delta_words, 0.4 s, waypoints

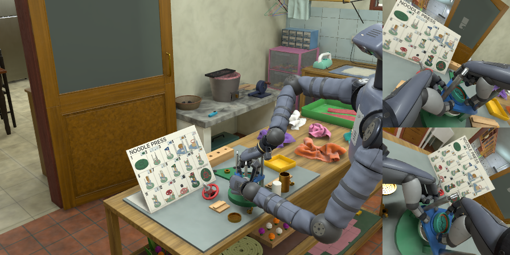R 220 849 1569, 3 98 21, -96 -3 28, 32, tips 15 14 125, 15 78 125, 6 43 69, -10 41 61, -22 40 55. L 202 861 1526, 45 42 79, 87 0 -49, 15, tips 16 -26 125, 15 -67 125, 6 -44 74, -10 -40 66, -22 -39 60. Base. Camera 978, -1 37 93, 100 3 0

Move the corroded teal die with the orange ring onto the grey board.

R left 1 up 12 near 1 tipaway 0 close 15t501521496i502478495m500500499r499501499l500499500 L right 1 down 5 near 1 tipnear 1 open 1t495500499i498497500m500500499r500500500l501500499 B500500500
